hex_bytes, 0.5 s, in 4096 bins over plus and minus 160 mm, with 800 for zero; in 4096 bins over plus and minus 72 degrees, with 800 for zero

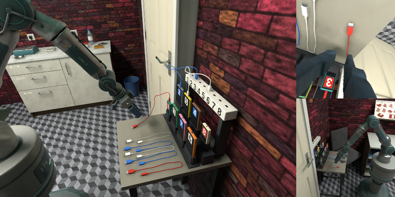R -88 524 727, 45 87 21, -38 -3 92, 23. Base. Camera 1360, -3 52 85, 100 6 0

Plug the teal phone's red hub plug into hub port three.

97E8209E470CAE5713BDF800800800
